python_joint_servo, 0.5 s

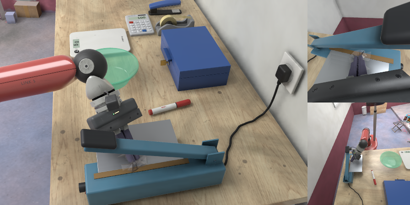R joints -2 32 -9 48 -34 77 -119, 693 -165 868, 31 -64 -71, -90 -43 0, 2. Torso joints 192. Camera 639 -589 1443, 17 70 -69, 98 -21 2
arm.servo_j([-0.033, 0.556, -0.155, 0.843, -0.595, 1.339, -2.078])
arm.gripper.move(0.002)
torso.move(0.192)

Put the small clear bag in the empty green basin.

arm.servo_j([-0.068, 0.546, -0.111, 0.729, -0.547, 1.484, -2.150])
arm.gripper.move(0.001)
